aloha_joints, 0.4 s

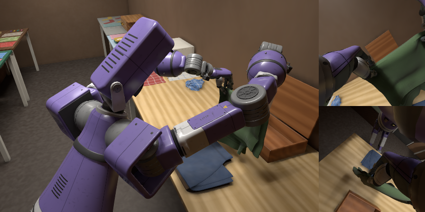R joints 143 34 -101 57 117 -112 -130, 569 -265 315, 33 -15 -93, -85 38 -36, 2, tips 14 32 125, 21 49 125, 3 49 126, -12 48 122. L joints 133 17 -91 85 58 -56 57, 650 -82 315, 31 -14 -94, -86 38 -34, 3, tips 17 -35 124, 24 -54 126, 5 -52 127, -12 -48 122. Torso joints 385. Base. Camera -264 -612 820, 59 64 -49, 71 -70 -5
[2.323, 0.295, -1.590, 1.480, 1.007, -0.973, 0.998, 0.03, 0.017, -0.035, 0.124, 0.024, -0.054, 0.126, 0.005, -0.052, 0.127, -0.012, -0.048, 0.122, 2.490, 0.592, -1.770, 0.989, 2.049, -1.960, -2.268, 0.02, 0.014, 0.032, 0.125, 0.021, 0.049, 0.125, 0.003, 0.049, 0.126, -0.012, 0.048, 0.122, 0.385, 0.000, 0.000, 0.000]

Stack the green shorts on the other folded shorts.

[2.269, 0.393, -1.598, 1.582, 0.910, -0.943, 1.046, 0.00, 0.019, -0.068, 0.108, 0.019, -0.033, 0.116, 0.005, -0.039, 0.120, -0.012, -0.047, 0.122, 2.457, 0.601, -1.752, 1.128, 2.022, -1.862, -2.167, 0.00, 0.019, 0.068, 0.109, 0.019, 0.029, 0.115, 0.005, 0.039, 0.120, -0.013, 0.047, 0.122, 0.385, 0.000, 0.000, 0.000]
